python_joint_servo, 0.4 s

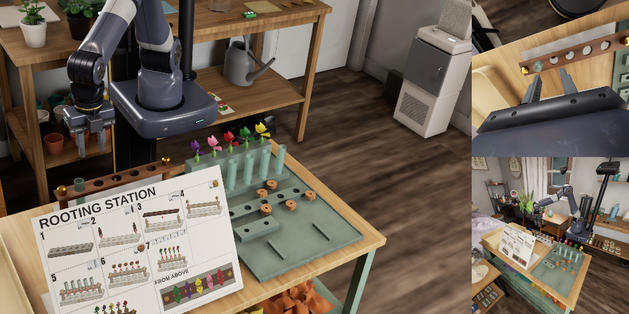R joints 45 36 73 -1 71 -46, 409 -354 203, -2 0 -100, -1 100 0, 39. Torso joints 477. Base. Camera 1536 -715 1019, -67 47 -58, 53 85 8
arm.servo_j([0.788, 0.629, 1.273, -0.013, 1.248, -0.796])
arm.gripper.move(0.039)
torso.move(0.477)
base.move(0.000, 0.000, 0.000)

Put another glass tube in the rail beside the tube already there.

arm.servo_j([0.644, 0.472, 1.500, -0.010, 1.183, -0.652])
